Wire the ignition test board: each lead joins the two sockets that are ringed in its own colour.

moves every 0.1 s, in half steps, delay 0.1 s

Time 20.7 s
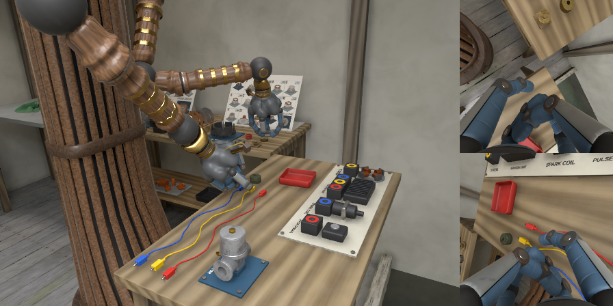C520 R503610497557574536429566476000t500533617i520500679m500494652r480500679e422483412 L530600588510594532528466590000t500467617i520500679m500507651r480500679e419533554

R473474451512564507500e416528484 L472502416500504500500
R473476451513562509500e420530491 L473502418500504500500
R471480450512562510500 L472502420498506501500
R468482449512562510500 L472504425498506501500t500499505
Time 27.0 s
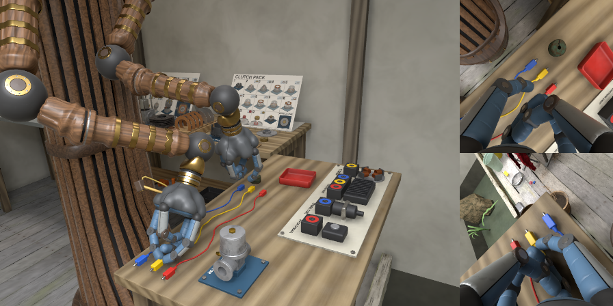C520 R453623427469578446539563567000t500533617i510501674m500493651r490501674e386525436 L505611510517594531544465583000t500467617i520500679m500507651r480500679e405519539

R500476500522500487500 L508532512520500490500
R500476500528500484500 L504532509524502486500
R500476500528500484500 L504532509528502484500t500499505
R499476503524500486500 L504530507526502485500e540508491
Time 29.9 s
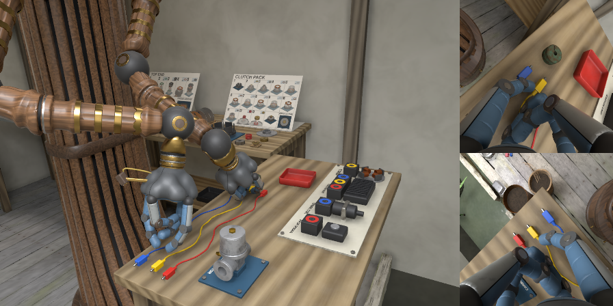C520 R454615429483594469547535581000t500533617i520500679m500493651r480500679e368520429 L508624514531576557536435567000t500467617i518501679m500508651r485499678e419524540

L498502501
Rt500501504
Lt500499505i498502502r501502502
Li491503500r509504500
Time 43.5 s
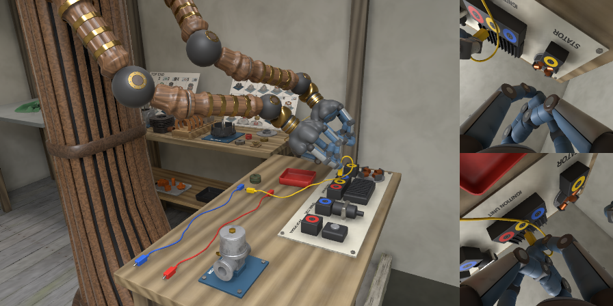C520 R579602510575564482562423484000t500533617i509500674m500492651r488500675e433531483 L599597543554566448460574554000t500467617i509496676m500508651r496500674e477511532

hold
hold
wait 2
R496496502
Lt500499504
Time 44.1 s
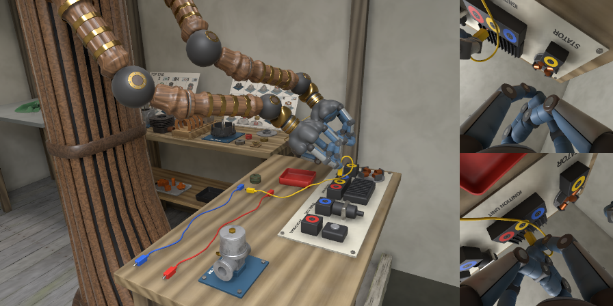C520 R579602510575564482562423484000t500533617i509500674m500492651r488500675e433531483 L599597543554566448460574554000t500467617i509496676m500508651r496500674e477511532

hold
R497498499
R497500499 Lt500498505
R497508499499502498500
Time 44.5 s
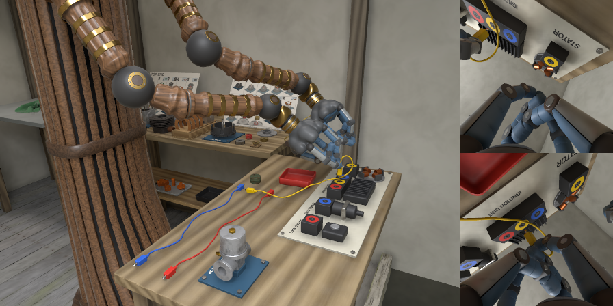C520 R579602510575564482562423484000t500533617i509500674m500492651r488500675e433531483 L599597543554566448460574554000t500468616i509496676m500508651r496500674e477511532

R498514501
R498514501
R499508498
R497508499
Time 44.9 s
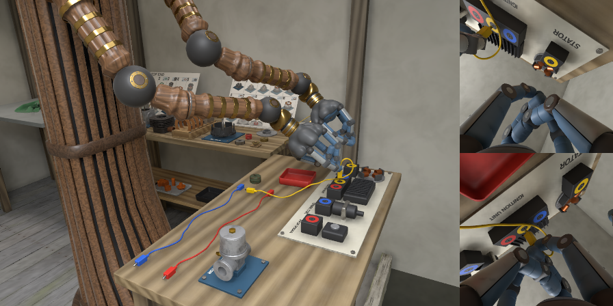C520 R579605510575563481561423484000t500533617i509500674m500492651r488500675e434531484 L599597543554566448460574554000t500468617i509496676m500508651r496500674e477511532

R497508499 Lt500498504
R496508500
R496510500
R496510500 Lt500498505
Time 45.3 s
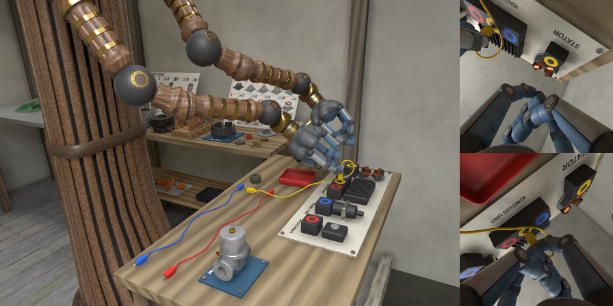C520 R579607510575563481561422484000t500533617i509502673m500492651r488501675e434531485 L599597543554566448460574554000t500467617i509496676m500508651r496500674e477511532

hold
R497504499500500500500
hold
R496504500
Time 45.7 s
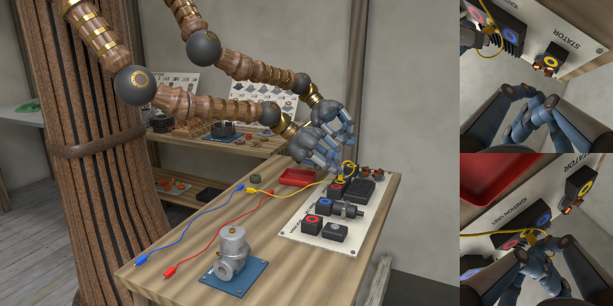C520 R579607510575563481561422484000t500533617i508502673m500492651r488503675e434531485 L599597543554566448460574554000t500467616i509496676m500508651r496500674e477511532

R496508500
R496514500 Lt500498504
R494516501
R494520501
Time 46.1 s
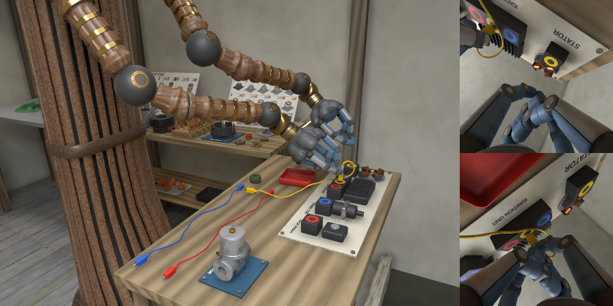C520 R579608510576563481561422484000t500533616i508504673m500492651r488505675e434531485 L599597543554566448460574554000t500467617i509496676m500508651r496500674e477511532

R494522501 Lt500498505
R494520501t500502504r520494486e512494501
R493524499
R493526499
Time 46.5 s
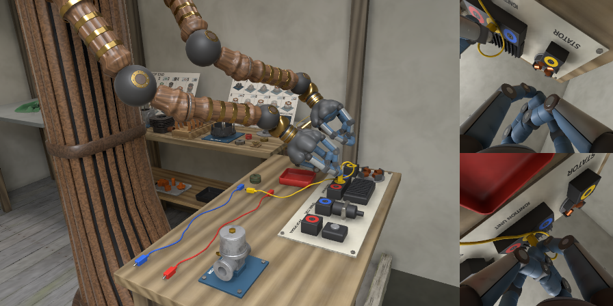C520 R578610510576562481560422484000t500533617i508506673m500492651r488508675e434531486 L599597543554566448460574554000t500467616i509496676m500508651r496500674e477511532

Rt500502505
hold
R499514498 L500500500t500499504
R501506497
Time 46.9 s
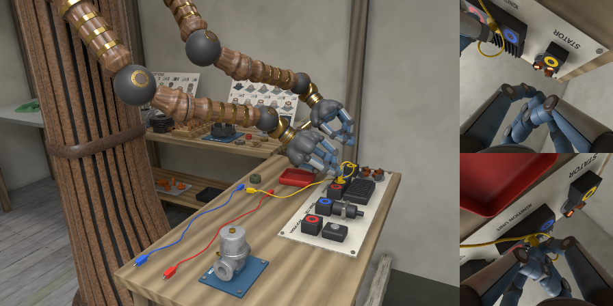C520 R578611510576562481560421484000t500533616i508508672m501492651r488510674e434531486 L599597543554566448460574554000t500467617i509496676m500508651r496500674e477511532

R503496496
R503492496 Lt500498505
R501490497
R499492498
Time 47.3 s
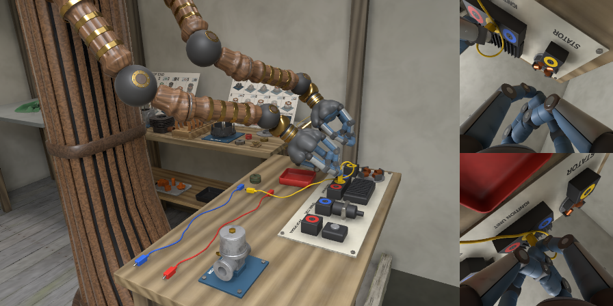C520 R579609510575563481561422484000t500533617i508502673m501492651r488504675e435531485 L599597543554566448460574554000t500467616i509496676m500508651r496500674e477512532

hold
hold
hold
Ri510500501r490500500 Lt500498504
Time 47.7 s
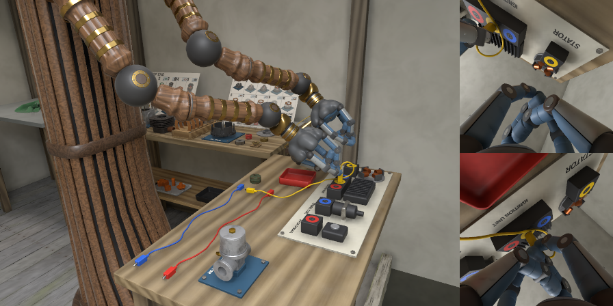C520 R579608510575563481561422484000t500533616i508500673m501492651r488501675e435530485 L599597543554566448460574554000t500468617i509496676m500508651r496500674e477512531

hold
Ri510500500
Ri511500504r493500502 Lt500498505
Rt500501504i503500504r500499503
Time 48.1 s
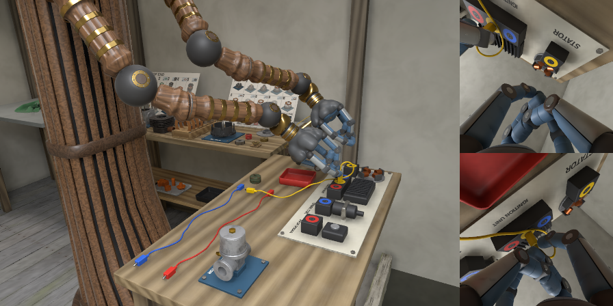C520 R579608510575563481561422484000t500533617i517500673m501492651r479501675e435530485 L599597543554566448460574554000t500467616i509496676m500508651r496500674e477512531

Ri496500502r505499502
Ri494500501r507499501
Rt500502505i497500502r504500501
hold
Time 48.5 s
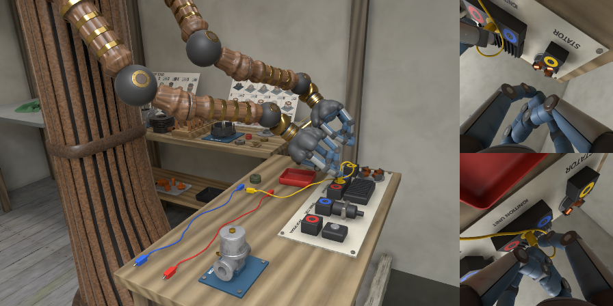C520 R579608510575563481561422484000t500532616i516500676m501492651r483500677e435530485 L599597543554566448460574554000t500467617i509496676m500508651r496500674e477512531

Rr500500501 Lt500498504
hold
hold
Lt500498505i511503503r488498505
Rt500502504 Li511504503r487499504
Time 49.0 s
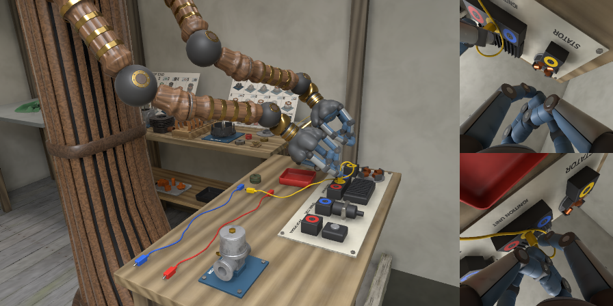C520 R579608510575563481561422484000t500533617i517500678m501492651r483500678e435530485 L599597543554566448460574554000t500467617i509496676m500508651r496500674e477512532

Lr487499504
Li505502501r491501502
Rt500502505
hold
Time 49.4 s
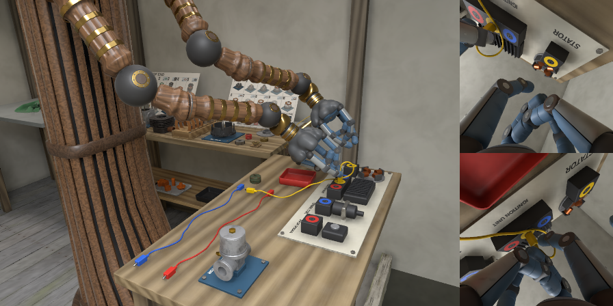C520 R579608510575563481561422484000t500533617i517500678m501492651r483500678e435530485 L599597543554566448460574554000t500467617i519500679m499508651r483500678e477512532

Lt500499504
hold
hold
Lt500498505
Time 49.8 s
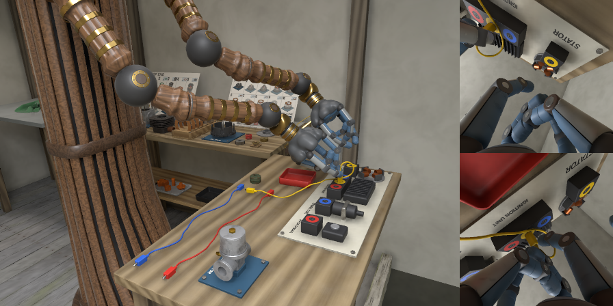C520 R579608510575563481561422484000t500533617i517500678m501492651r483500678e435530485 L599597543554566448460574554000t500468616i520500679m499508651r480500679e477512532

Rt500501504
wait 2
Rt500502505
hold
Lt500498504
L496496502
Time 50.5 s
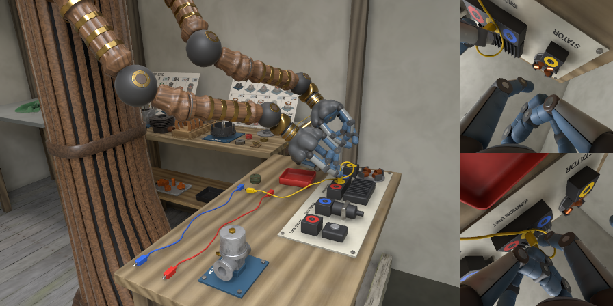C520 R579608510575563481561422484000t500533616i517500678m501492651r483500678e435530485 L599597543554566448460574554000t500467617i520500679m499508651r480500679e477512532

hold
L497498499t500498505
Rt500502504
R487494500 L489494505
R465486502 L474488515
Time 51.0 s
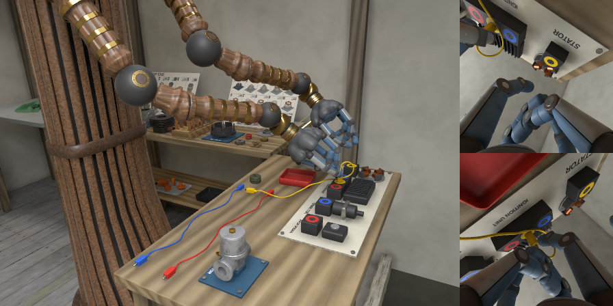C520 R579608510575563481561422484000t500533617i517500678m501492651r483500678e435530485 L599597543554566448460574554000t500467616i520500679m499508651r480500679e477512532

R446482495498498501500t500502505 L461482520501500502500e481498489
R433480486497496504500 L452482515502498504500e478492482
R429478473495492509500 L449484505506496508500t500499504e475486477
R429480466493484517500e437520473 L451488495510496515500e474478470
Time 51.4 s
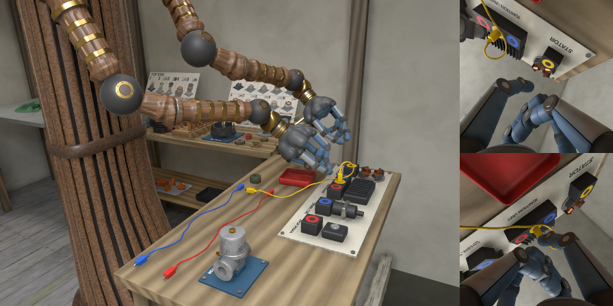C520 R569605509574564482563423485000t500533616i517500678m501492651r483500678e422537482 L592594547553567449459574554000t500467617i520500679m499508651r480500679e472511529

R432482458491480522500e448512468 L453490490512494521500e476470465
R432484453490476525500e454508469 L453492486515492522500t500498505e477462462
R430484450489474528500t500501504e462502468 L453492481516492523500e478458460
R425484443486474531500e469498460 L448494477517490525500e480454459
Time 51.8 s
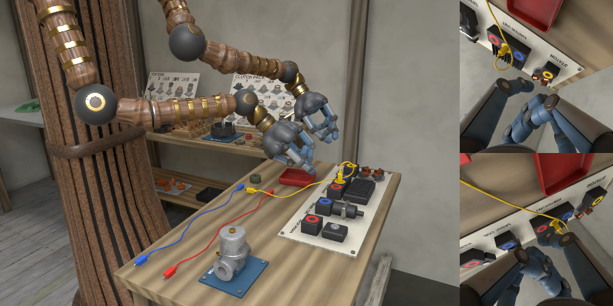C520 R553601500566574487574433500000t500533617i517499678m501492651r483500678e408541477 L581592545546578457447562558000t500468616i520500679m499508651r480500679e466505521

R418484434486472536500e476492447 L445494469519490529500e479448457
R414484425486470536500t500502505e480484436 L444494463521490530500e481444458
R415486419486468536500 L445496460520490528500e483444461
R415488419485468537500 L446498458519488529500t500498504
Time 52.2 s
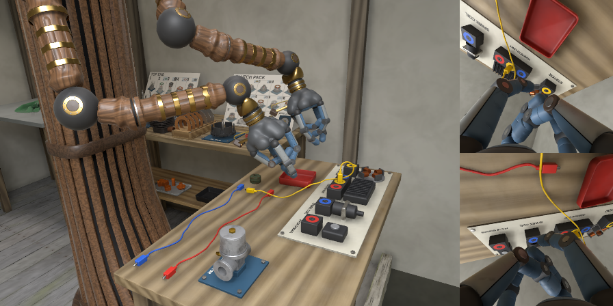C520 R536598486550586492585453524000t500533616i517499678m501492651r483500678e399540468 L569592539532590472432543560000t500468617i520500679m499508651r480500679e460494512

R416490421485470537500 L446502458519488529500
R417492423487470538500 L446504458519490529500
R415494424486470538500 L445506460520490530500t500498505
R415498424485470537500t500502504e499458427 L446508462520490530500e509466487
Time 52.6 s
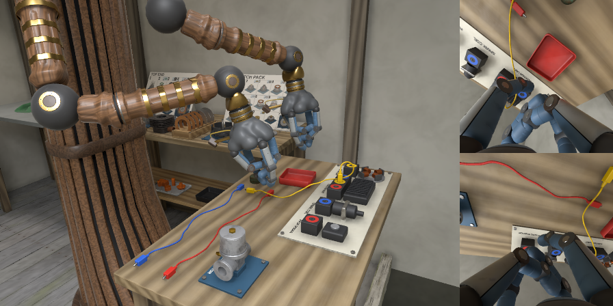C520 R517597469528595491585479548000t500532617i517499678m501492651r483500678e395535454 L556593530514598486421519558000t500467616i520500679m499508651r480500679e456484506

R415502424485470537500 L446510462519490529500e511474490
R415506424486470536500 L446514464520490528500e512486496
R414510426486470536500t500502505 L445518465518490527500
R415514428486472534500 L446520467515490526500
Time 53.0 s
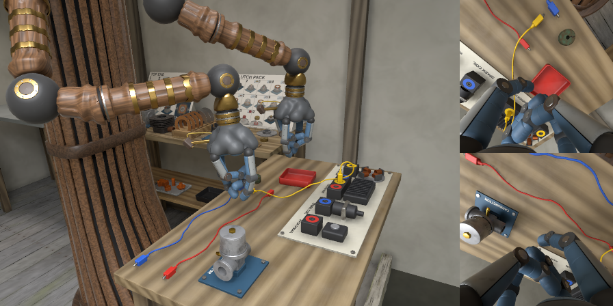C520 R497598452507598484574506567000t500533617i517500678m501492651r483500678e391527439 L543596522493600502415493552000t500467617i520500679m499508651r480500679e456479503

R416520430486476531500 L446524471516492523500t500498504
R422522436489480528500 L449526474512492521500
R427522442491484522500 L453526477508494516500
R438520452495488516500 L458524483506496513500t500498505e510510506
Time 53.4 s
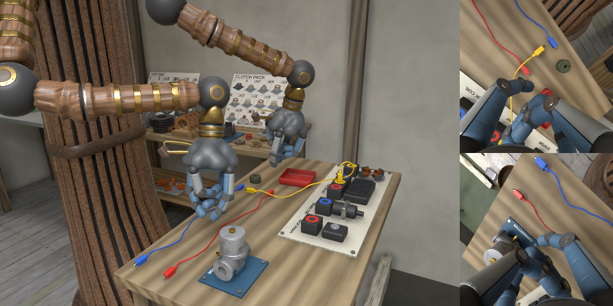C520 R479602436489596474556527578000t500533617i517500678m501492651r483500678e386520430 L531601515475596512414473544000t500467617i520500679m499508651r480500679e457481504

R447520461496492511500t500501504 L464522486504498507500e504508504
R456516470 L472518489502498504500
R464514478 L477516494
R478508487t500502505 L485510496
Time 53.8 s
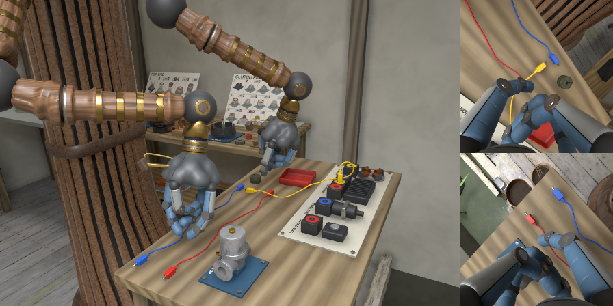C520 R467607427483594471548534581000t500532617i517500678m501492651r483500678e379517426 L523606511469594515415466541000t500467616i520500679m499508651r480500679e457483505

L493502499
Lt500499504
R501498502
hold
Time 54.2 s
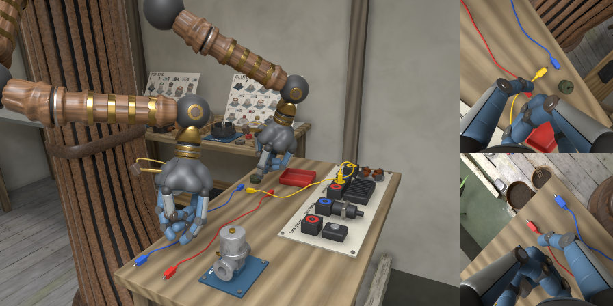C520 R464608425483594471548534581000t500533616i517500678m501492651r483500678e376517426 L520607510469594515415465541000t500467617i520500679m499508651r480500679e455483505

Lt500498505
Rt500502504 L499498503
R500498504 L500498504
hold
Rt500502505 L502500504
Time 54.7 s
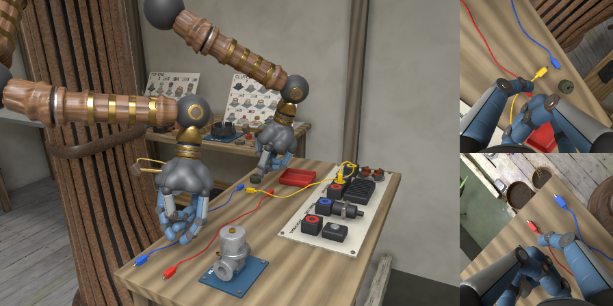C520 R464608425483594471548534581000t500533617i517500678m501492651r483500678e377517426 L520607511469594515415466541000t500467616i520500679m499508651r480500679e455483505

hold
Lt500498504
L497502504
L489516505
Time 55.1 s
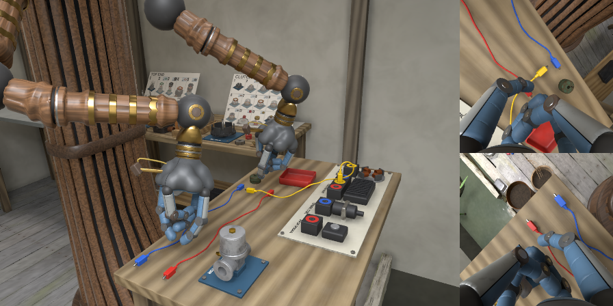C520 R464608425483594471548534581000t500533616i517500678m501492651r483500678e377517426 L521607511469594515415465541000t500467617i520500679m499508651r480500679e456483505

L486530507502502504500t500498505
Rt500501504 L486536507506506513500
L487536506510510520500
L489534505512510525500
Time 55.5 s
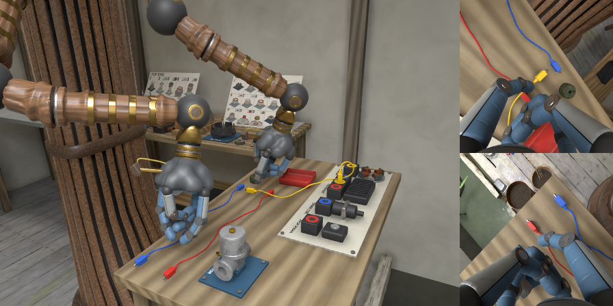C520 R464608425483594471548534581000t500533617i517500678m501492651r483500678e377517426 L518613511465592518418461541000t500467616i520500679m499508651r480500679e458488508

Rt500502505 L489534505514510529500
L491530504512510525500
L492528506511510522500t500498504
L492522506506506513500
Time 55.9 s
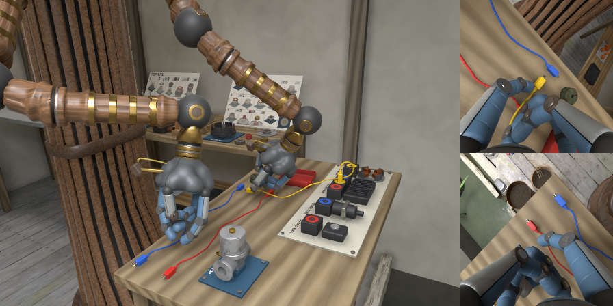C520 R464608425483594471548534581000t500533616i517500678m501492651r483500678e377517426 L516620512450581531431441542000t500467617i520500679m499508651r480500679e474497518

L492518506
L494510501498500501500t500498505
Rt500502504 Lm501511490
Lt500498506
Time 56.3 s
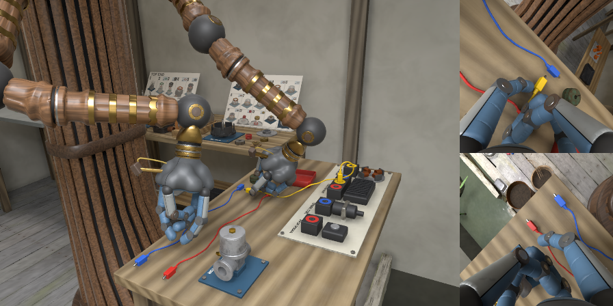C520 R464608425483594470548534581000t500532617i517500678m501492651r483500678e377517426 L515624513447577535436437543000t500468616i520500679m499510649r480500679e481501525

L495506507
Rt500502505 Lm501511491
Lt500498505
Lt500498504i500499500
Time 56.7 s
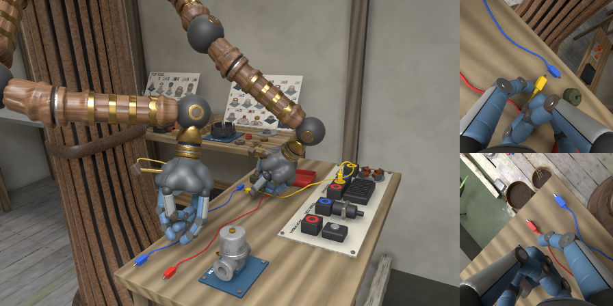C520 R464608425483594471548534581000t500533616i517500678m501492651r483500678e377517426 L515624513447578535435437543000t500468616i520500679m499510648r480500679e480501524

hold
L494504505502498504500t500497505i501498501r500499501
L492498506503494505500m500511490
Rt500501504 L490500507503492505500t500497506i502498501r500498501
